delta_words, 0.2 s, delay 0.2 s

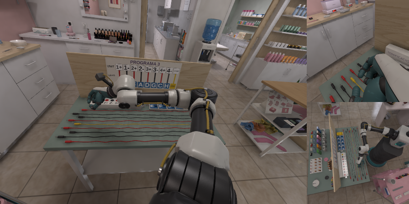R -266 388 432, -55 73 -40, -59 0 81, 10, tips 18 29 106, 18 65 108, 6 43 74, -10 40 66, -22 39 60. Base. Head -62 34. Camera 573, 7 61 79, 99 -11 0

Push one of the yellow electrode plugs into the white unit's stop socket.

R right 1 down 7 away 54 tipaway 7 cw 8 tipleft 2 close 1t500499500i500500500m500500499r500500500l501501500 B500500500
